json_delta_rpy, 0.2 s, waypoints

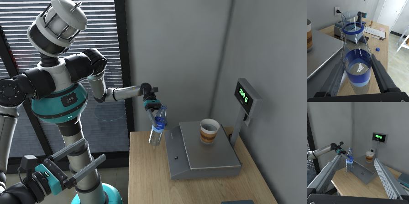R 407 -119 428, -5 100 -7, 100 4 -5, 80. L 332 293 209, 84 -44 -33, -35 -89 29, 54. Camera 812 -308 891, -54 61 -58, 75 66 0

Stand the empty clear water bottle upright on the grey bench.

{"right": {"position": {"x": -0.1, "y": 0.0, "z": 0.2}}, "left": {"position": {"x": -34.2, "y": -4.2, "z": -9.4}, "rotation": {"roll": 8.8, "pitch": -1.4, "yaw": -3.6}, "grip": 0.62}}
